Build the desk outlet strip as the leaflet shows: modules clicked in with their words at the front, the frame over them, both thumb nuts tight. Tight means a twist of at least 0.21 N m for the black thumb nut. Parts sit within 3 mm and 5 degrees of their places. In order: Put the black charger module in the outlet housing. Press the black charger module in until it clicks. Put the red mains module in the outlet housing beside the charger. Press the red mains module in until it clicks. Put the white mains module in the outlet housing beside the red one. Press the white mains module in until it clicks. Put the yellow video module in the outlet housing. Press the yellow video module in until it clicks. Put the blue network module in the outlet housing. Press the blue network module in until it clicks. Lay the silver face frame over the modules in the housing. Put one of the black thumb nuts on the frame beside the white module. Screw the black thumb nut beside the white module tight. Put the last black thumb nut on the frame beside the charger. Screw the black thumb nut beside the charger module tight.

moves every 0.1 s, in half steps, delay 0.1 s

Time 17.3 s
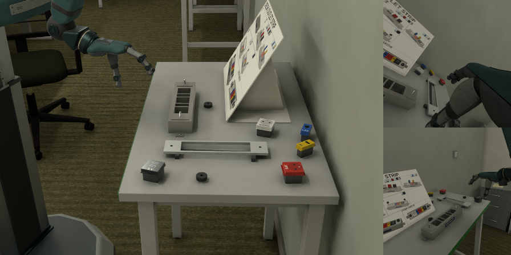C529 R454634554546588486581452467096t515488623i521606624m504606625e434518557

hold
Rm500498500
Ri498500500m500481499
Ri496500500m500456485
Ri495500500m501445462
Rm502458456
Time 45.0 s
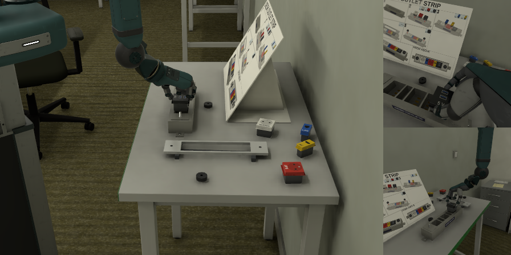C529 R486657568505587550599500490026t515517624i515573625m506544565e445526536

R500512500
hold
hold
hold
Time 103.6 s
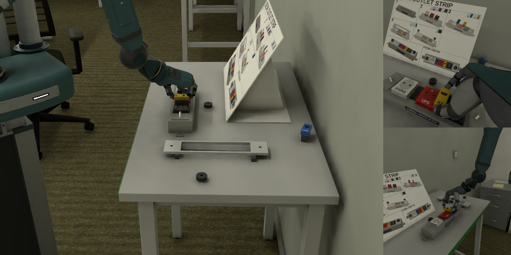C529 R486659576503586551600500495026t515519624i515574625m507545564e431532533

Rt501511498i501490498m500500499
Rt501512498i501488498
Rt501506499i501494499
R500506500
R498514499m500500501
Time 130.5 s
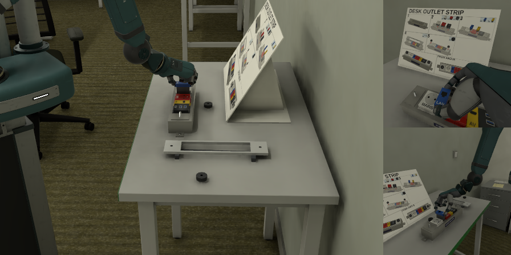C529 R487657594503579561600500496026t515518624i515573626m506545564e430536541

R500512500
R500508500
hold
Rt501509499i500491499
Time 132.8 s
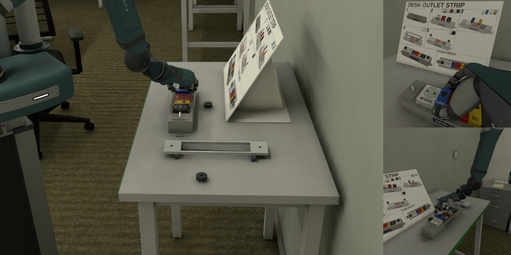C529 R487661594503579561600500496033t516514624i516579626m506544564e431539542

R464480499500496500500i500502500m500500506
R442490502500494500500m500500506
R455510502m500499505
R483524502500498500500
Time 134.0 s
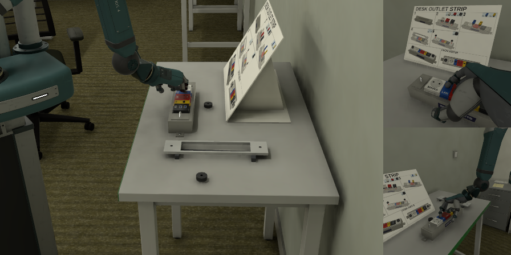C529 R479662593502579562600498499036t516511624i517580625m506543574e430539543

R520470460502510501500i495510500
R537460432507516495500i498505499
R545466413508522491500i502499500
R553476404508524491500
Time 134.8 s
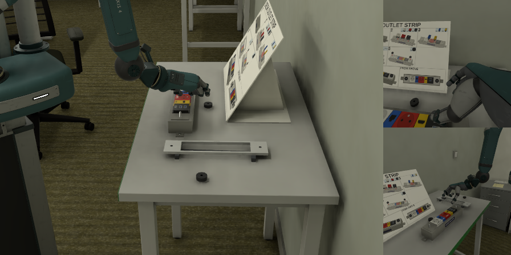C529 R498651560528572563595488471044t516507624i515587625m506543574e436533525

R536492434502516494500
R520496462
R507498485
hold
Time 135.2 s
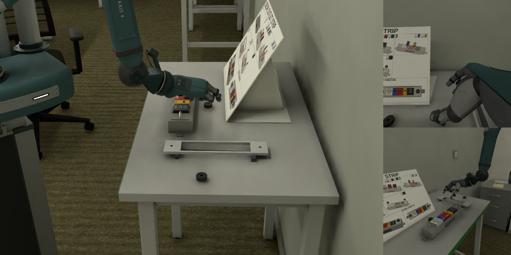C529 R503650551535571562592486464044t516507624i515587625m506543574e438533520

hold
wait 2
B500500497
B500500488
B500500476
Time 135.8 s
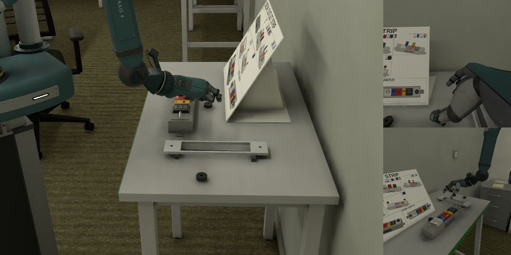C529 R503650549536571561592486463044t516507624i515587625m506543574e438533519

R501500496500500500500 B501500463
B501500452
B500500442
B500500434
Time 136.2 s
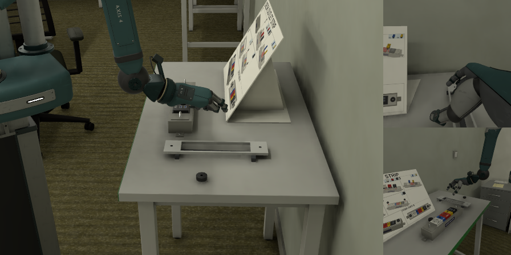C529 R507650529544571555586486450044t516507624i515587625m506543574e438533509

R498498499 B501500429
B501500425
R500500497 B501500422
B501500423
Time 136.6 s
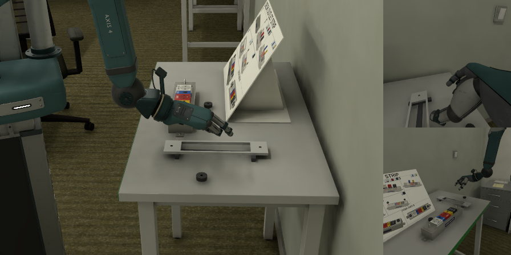C529 R508650497555571544572486433044t516507624i515587625m506543574e436533492

B501500426
B501500432
B501500439
B501500447
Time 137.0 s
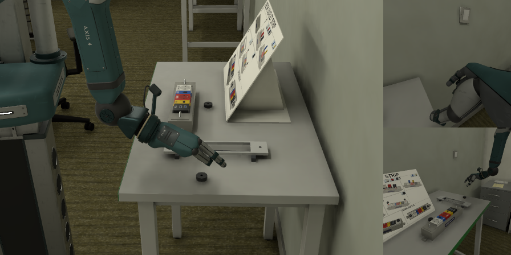C529 R502650468563571532557486419044t516507624i515587625m506543574e431533478

R500500500 B501500457
B501501469
R502500501 B501501481
hold
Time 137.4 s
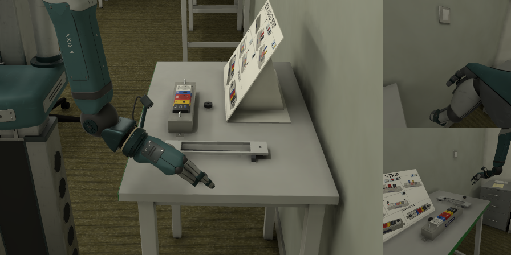C529 R497650455566571526549486414044t516507624i515587625m506543574e427533472

R500500503 B497501499
B490501501
R499498502 B483500503
B476500507
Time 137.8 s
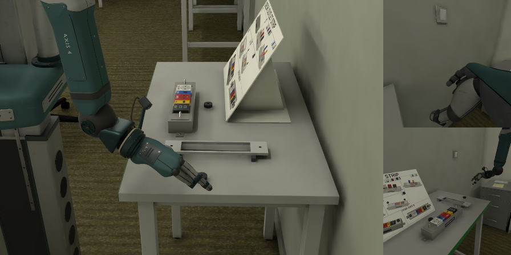C529 R496650457566571525548486413044t516507624i515587625m506543574e427533475

B470500508
B464500509
B459499510
B454499509
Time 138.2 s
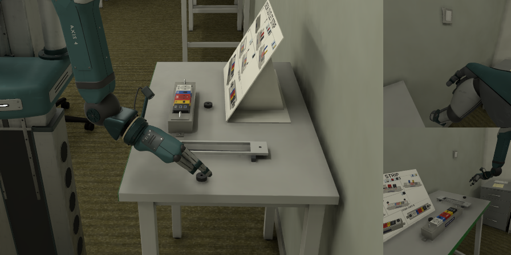C529 R497650472566571525548486413044t516507624i515587625m506543574e428533490

B448499507
B443499506
B440498506
B437498506
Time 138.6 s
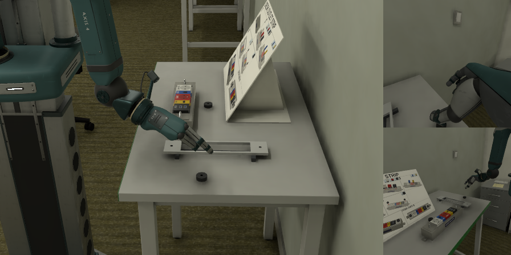C529 R499650497566571525548486413044t516507624i515587625m506543574e429533514

B433498503
B430498501
B428498500
B427498499
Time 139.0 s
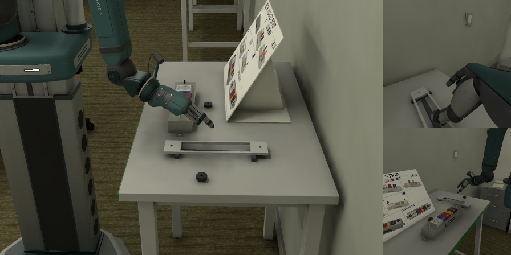C529 R500650528566571526549486414044t516507624i515587625m506543574e430533544

B426499498
B427499497
B426499498
B427499498
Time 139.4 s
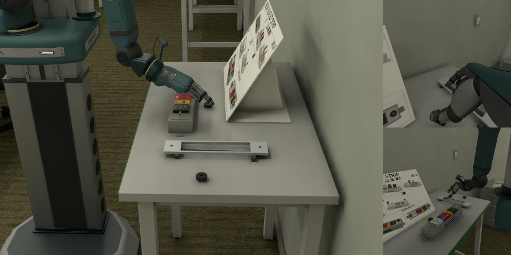C529 R501650559566571526549486414044t516507624i515587625m506543574e432533576

B429499497
B432499497
B435499497
B438500497
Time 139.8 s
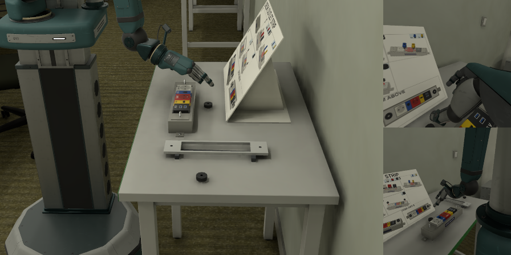C529 R502650589566571526549486414044t516507624i515587625m506543574e433533606

B442500498
B446500500
B450499500
B455500499
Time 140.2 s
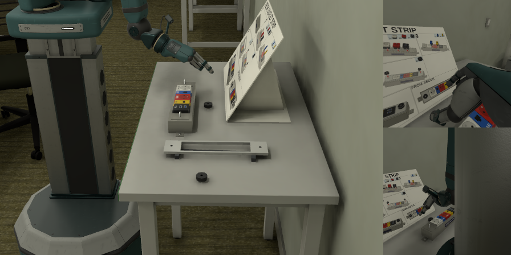C529 R503650613566571526549486414044t516507624i515587625m506543574e433533629

B461500498
B468500499
B473500500
B479500499
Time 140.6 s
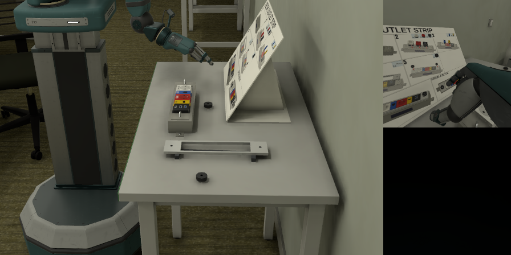C529 R504650627566571526549486414044t516507624i515587625m506543574e434533644

B486500500
B493500501
hold
hold
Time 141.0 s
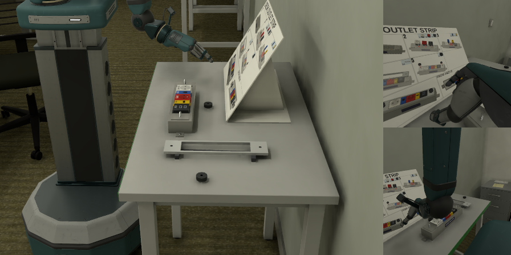C529 R504650630566571525548486413044t516507624i515587625m506543574e434533648

hold
hold
R502502463500508500500t499495500i500505500 B500500500
R503506423502516501500
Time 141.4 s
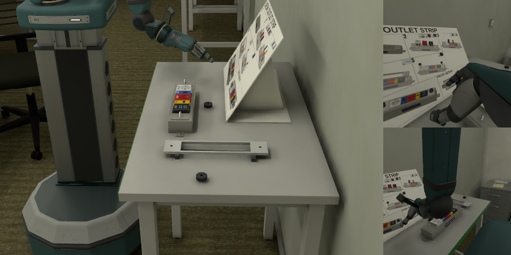C529 R504650628566571524547486413045t516506624i515588625m506543574e434533647

R504508397504520501500
R503508386504522501500t500498500
R502508378503522503500
R501508375502522501500
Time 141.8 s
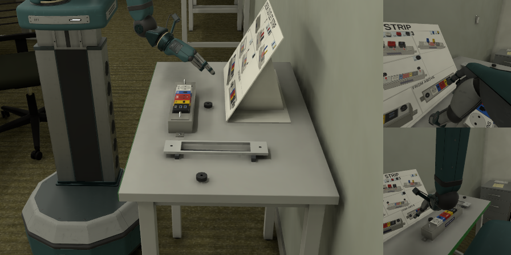C529 R505652604569571516533490406051t515502624i515592625m506543574e432537637

R501510375503522500500
R502508378504520498500
R500508376503520497500
R500508373501520496500
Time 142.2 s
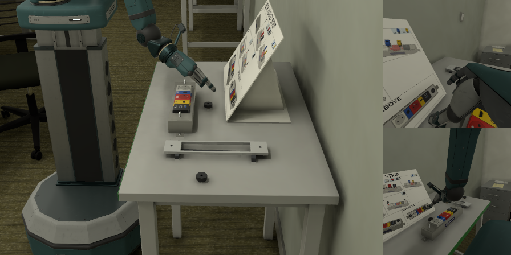C529 R506654578571570508518492402051t515501624i515592625m506543574e430543626

R500508373503518497500
R501508375501518498500
R500508376503516500500
R500510376504516501500
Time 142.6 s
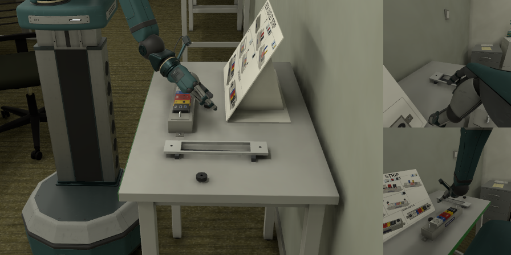C529 R508656552573569500506494400051t515501624i515592625m506543574e428553617

R501510375506516502500
R500512379506514502500
R499520403506510502500
R497526433503508503500
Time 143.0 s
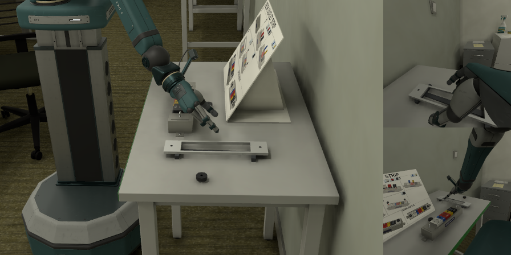C529 R509659528571570497496499400051t515501624i515592625m506543574e426567609

R496518463502504501500
R496508486
hold
hold
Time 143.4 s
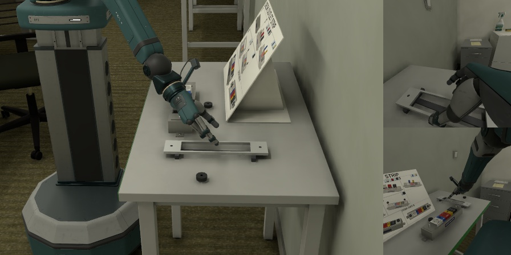C529 R508662524571571496495500400051t515501624i515592625m506543574e425573608

hold
hold
R498512499
R498526499
R498536499
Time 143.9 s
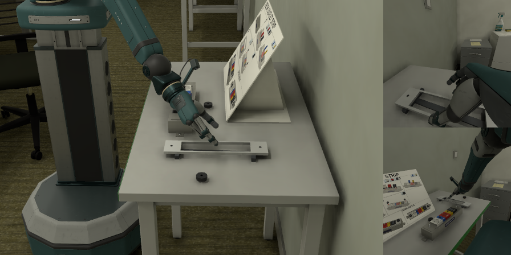C529 R508663523571571496495500400051t515501624i515592625m506543574e425575607

R498538499
R497534500
R499526502500500500500
R499514502
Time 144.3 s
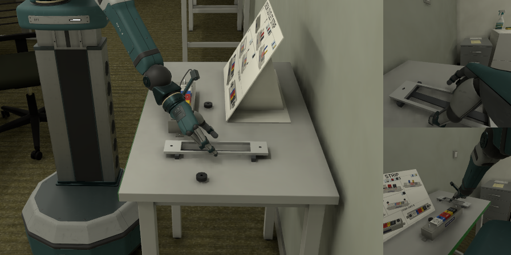C529 R508671523571571496495500400051t515501624i515592625m506543574e426581607

R500504500
hold
hold
Rt500505500i500495500
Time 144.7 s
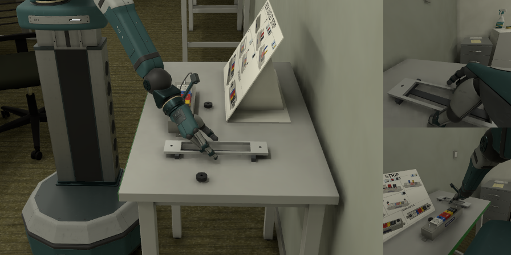C529 R508672523570571496495500400051t515501624i515592625m506543574e426582607

hold
Rt500505500i500495500
Rt500505500i500495500
Rt500504500i500495500
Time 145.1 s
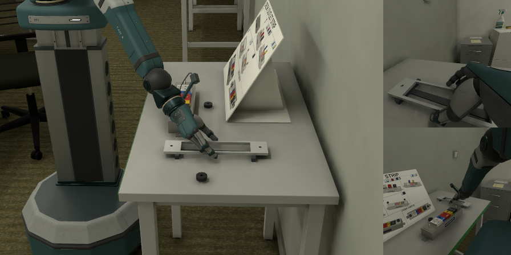C529 R508672523570571496495500400043t515507624i515586625m506543574e426582607

Rt500504500i500495500
Rt500504500i500495500
Rt500499500i500495500
Rt500499500i500499500
Rt501506500i501494500m500500499
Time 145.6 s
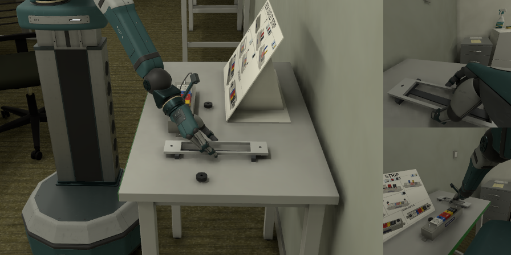C529 R508672523570571496495500400038t515509624i515580625m506543574e426582607

Rt501514499i501489499m500500497
Rt501517499i501484498
R497494500m500500497
R493462505t501517498i502483497m500500497
R485426516m500500497
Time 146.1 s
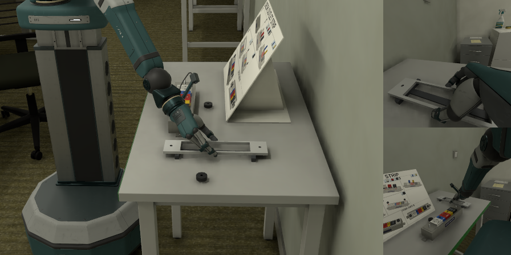C529 R507670524570571496494500400036t515511624i515579625m506544570e425578607

R463410537497500497500m500500497
R442416559495500496500m500500497
R436436582
R441458601500496500500i501484498m500500497
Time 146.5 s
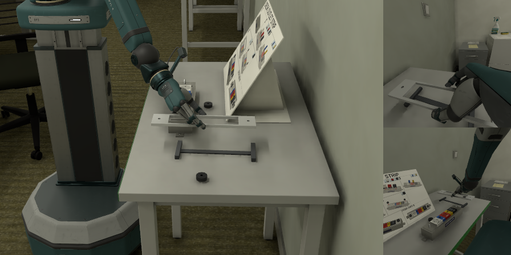C529 R496653535572569494494498400036t515511624i516579625m506544567e421553611

R459476616502492501500
R480486623503488503500
R496492628505486504500m500501498
R505496630505484504500
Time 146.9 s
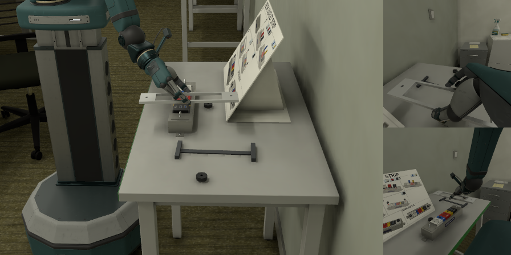C529 R490649560571570500501499400036t515511624i515579625m506544564e420538621

R509500631503482503500
R509500631502480501500
R509500631500480500500
R509500634500478500500
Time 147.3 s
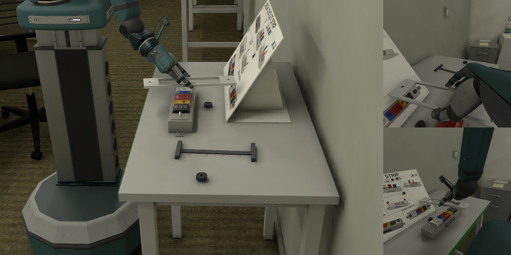C529 R491649587570571510515499401036t515511624i515579625m506545563e423532630

R509500634502478501500
R511500633503476500500
R508500633501476498500
R508500633500474500500
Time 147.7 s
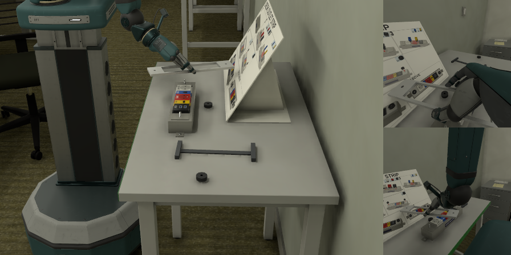C529 R492649615567571521531500405036t515511624i515579625m506545563e427529641

R508500633500472500500
R509500634501472498500
R509500634503472500500
R508500630502472501500
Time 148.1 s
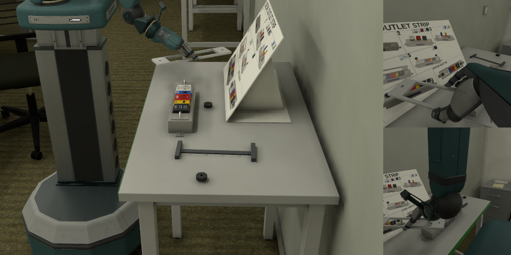C529 R493649642562571534548500413036t515511624i515579625m506545563e431527653

R506498613500474500500
R505498589500480500500
R504500555501488498500
hold
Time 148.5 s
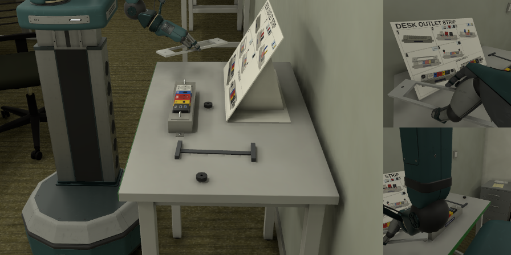C529 R494649660556571542560500420036t515511624i515579625m506545563e433527661

hold
hold
hold
hold
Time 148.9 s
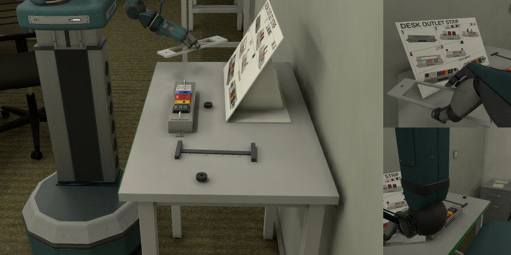C529 R494649661556571543561500421036t515511624i515579625m506545563e433527662

R500498500 B501500500
B505500500
B511500500
B517500500
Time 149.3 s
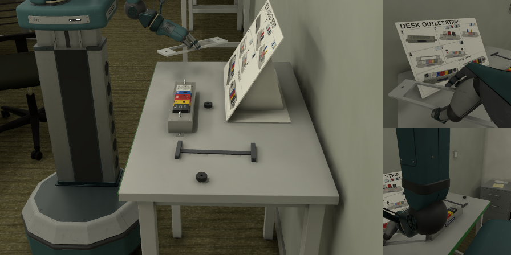C529 R494649659556571543561500421036t515511624i515579625m506545563e433527660

B523500500
Rt503517498 B529500500
B534500500
B539500500
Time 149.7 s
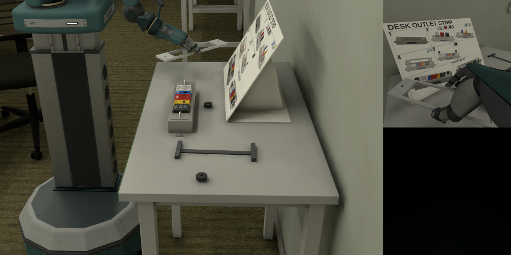C529 R494649647556571543561500420036t516511624i515579625m506545563e432527648

B544500500
B549500500
B553500500
B557500501
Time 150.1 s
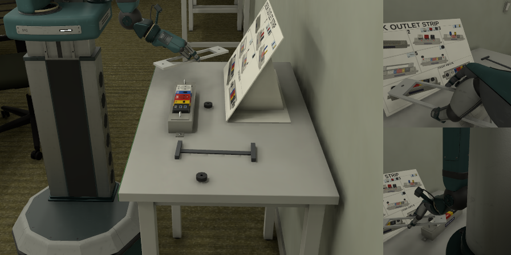C529 R493649626556571543561500420036t516511624i515579625m506545563e431527627

B561500501
B564500500
B567500500
B570500500
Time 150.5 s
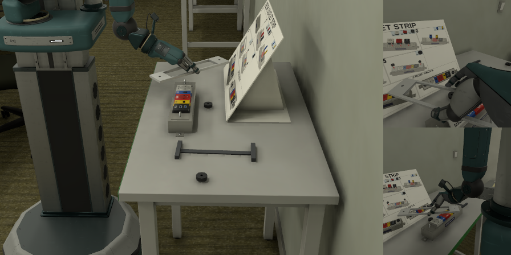C529 R492649599556571543561500420036t516511624i515579625m506545563e430527600

Rt500517498 B572500500
B573500500
B574500500
B575500500
